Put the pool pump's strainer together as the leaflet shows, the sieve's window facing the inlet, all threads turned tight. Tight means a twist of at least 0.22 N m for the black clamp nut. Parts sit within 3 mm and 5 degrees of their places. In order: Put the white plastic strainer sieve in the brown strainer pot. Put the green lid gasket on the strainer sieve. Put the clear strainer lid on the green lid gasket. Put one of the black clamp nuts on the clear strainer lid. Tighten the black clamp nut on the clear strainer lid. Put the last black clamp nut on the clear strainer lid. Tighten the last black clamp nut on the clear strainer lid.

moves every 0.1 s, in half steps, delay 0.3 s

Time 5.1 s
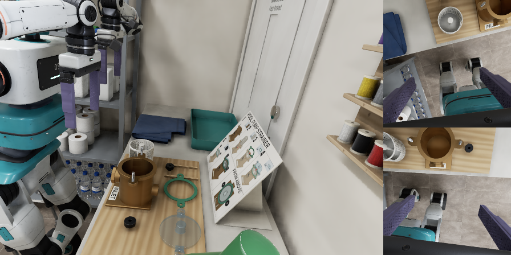C524 R436574414500600500491500400128e402520348 L434564485500600500491500400128e436516558

hold
B505500506
B518500519
B531501533
B535501537
B527501529
B512500513
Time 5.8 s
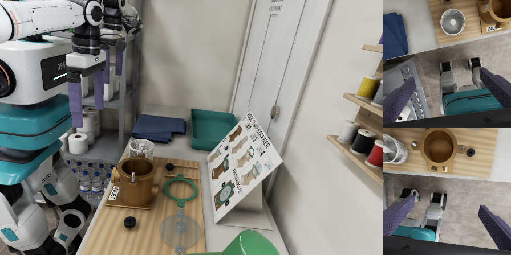C524 R442574416501600500495500400128e408520348 L437564487501600500495500400128e436516559

hold
hold
hold
hold
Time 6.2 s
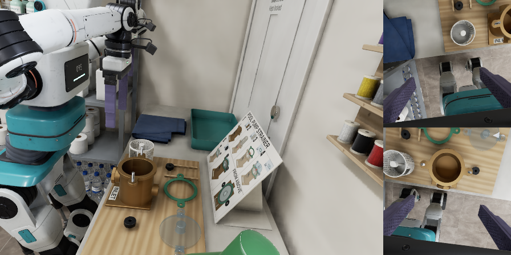C524 R456574422499600500502500400128e429520352 L446564493500600500502500400128e440517565

hold
hold
R506518526500500500460 L534482523500498500500
R515538553500500500460 L568464547e476492523
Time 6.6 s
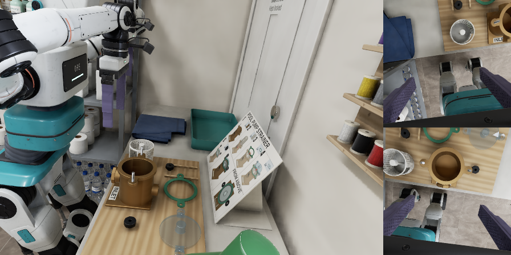C524 R455574421500600500502500400128e428520352 L445564492500600500502500400128e439516565

R519550571500502500460 L582458558500496500500e461472524
R519552575 L579456557500496500500e460464513
R519554575502502499460 L579454555500496500500e463462503
R522556576502502499460 L581454556501496497500e471464492
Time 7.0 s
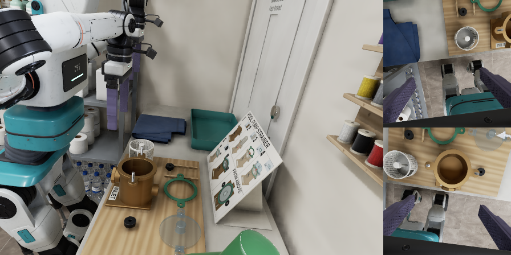C524 R457580429500600500501500400127e432519356 L455559499500600500503500400128e437516567

R521556579502502499468 L581456556501496497500e482468482
R521556579 L581456556501496497500e488468472
R523556578 L581456556501496497500e498472465
R522556576 L581456556e515486459
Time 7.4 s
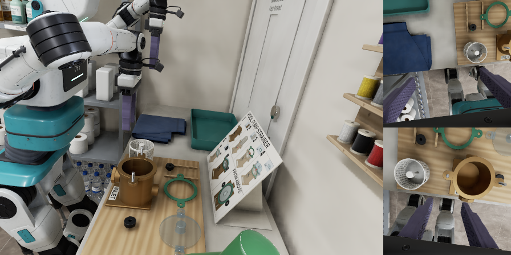C524 R461592445500600499500499400046e444518370 L472549511499600499506499400128e430509568

R519554575502502499500 L580456554502496499500e529496450
R520554573 L574462550e529492437
R518554558 L549476531e515490450
R511552541 L519490511503498496500
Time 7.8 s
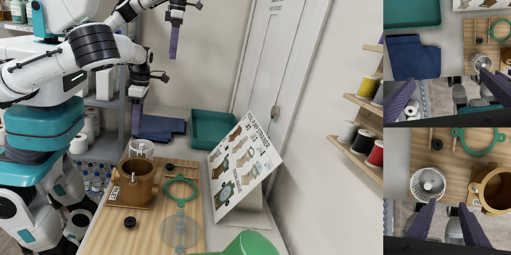C524 R465604462499600499499499400045e453522387 L489540523499600499509499400128e431504561

R507532523501502497500
R502512508 L500498500
R503500501502500499500
R502500499
